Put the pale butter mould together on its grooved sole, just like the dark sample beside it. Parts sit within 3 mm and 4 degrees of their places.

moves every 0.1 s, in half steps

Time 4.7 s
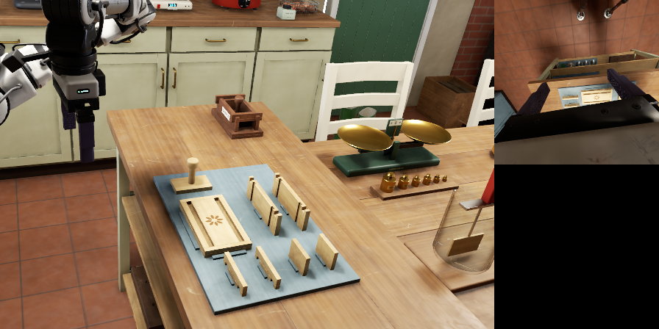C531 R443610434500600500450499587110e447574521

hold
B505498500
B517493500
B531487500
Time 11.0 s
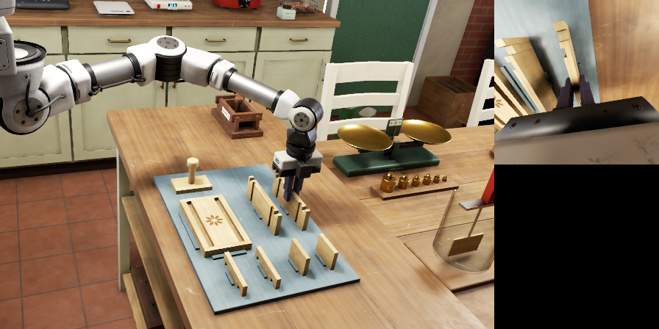C531 R549679512500600500592500539012e465606540

hold
hold
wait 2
R500488500
R500472500500502500500
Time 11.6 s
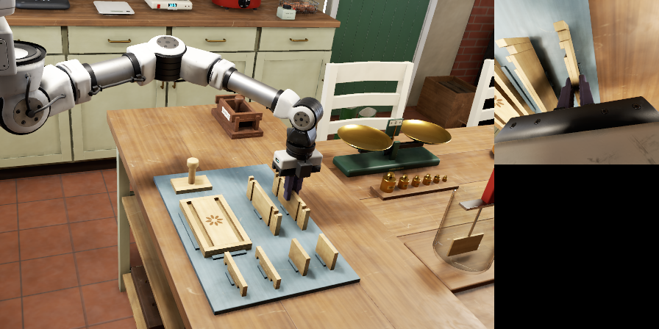C531 R549677512500600500592500539011e465605540

R494444497500510500500
R483424491500524502500
R468422484497546504500
R455438480497566504500
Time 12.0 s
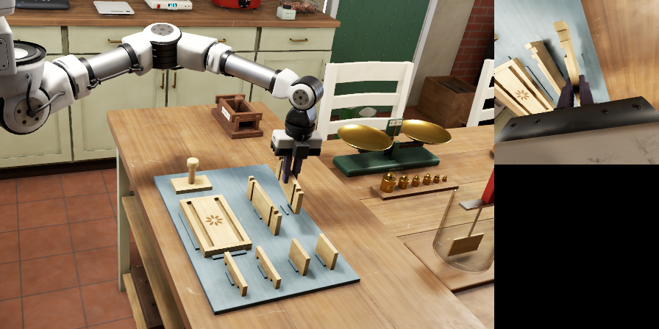C531 R545663510499600499599501516011e462598541

R446464474499580506500
R442484471501588506500
R440496471501592506500
R440500473501594506500
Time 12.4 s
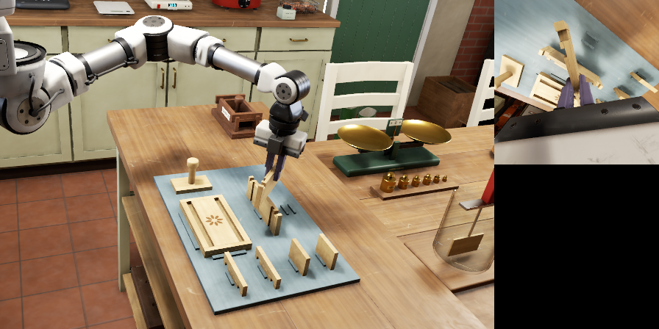C531 R533660504495600502589505455011e457596545

R442500471501594506500
R442500471503592505500e483504515
R442500471503592505500
R442500473503592505500
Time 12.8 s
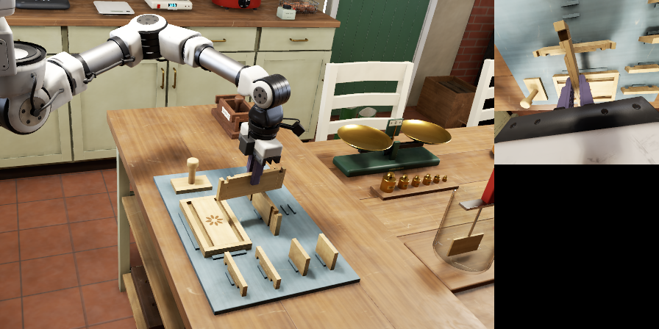C531 R521660498495600507542509410011e453596548

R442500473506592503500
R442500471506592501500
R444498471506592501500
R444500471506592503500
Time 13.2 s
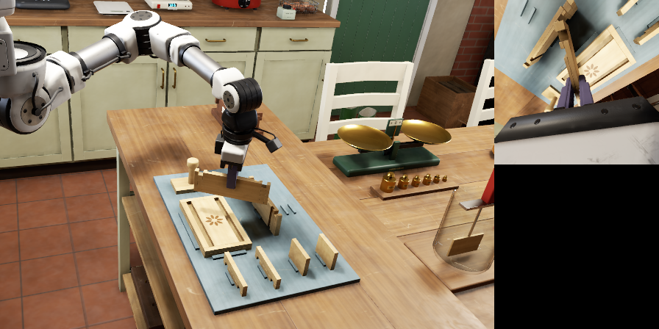C531 R510660492501599513477513403011e449595551

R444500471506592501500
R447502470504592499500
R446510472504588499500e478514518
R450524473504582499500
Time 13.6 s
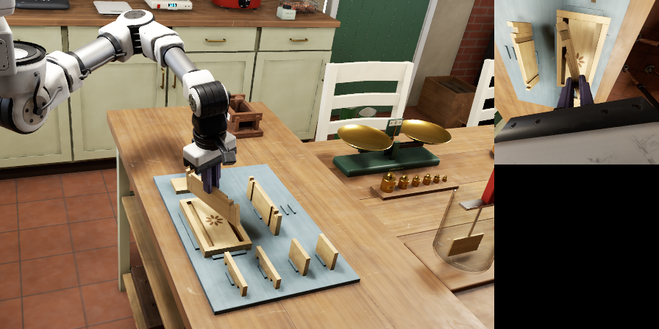C531 R498661486510599513424516437001e445595554

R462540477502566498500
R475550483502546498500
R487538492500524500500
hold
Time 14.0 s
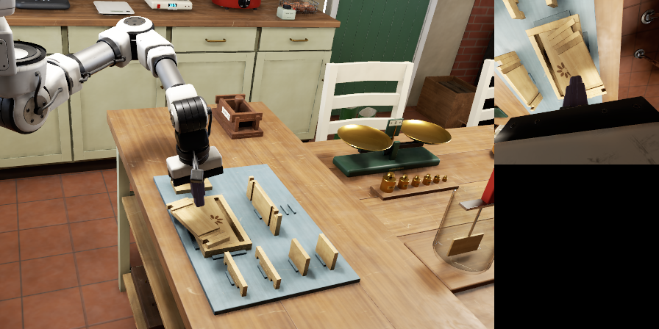C531 R494669483514598510409517461000e444600556

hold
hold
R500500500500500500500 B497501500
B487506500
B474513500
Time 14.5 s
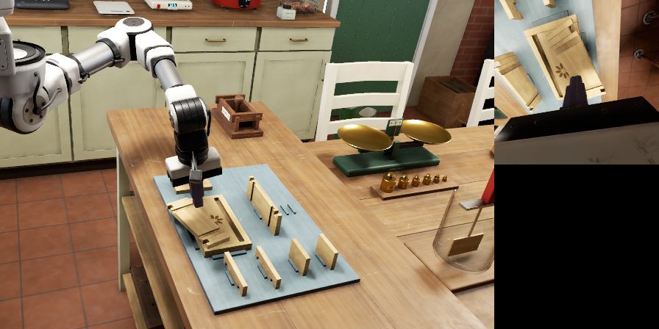C531 R493670483514599510409517461000e442600556

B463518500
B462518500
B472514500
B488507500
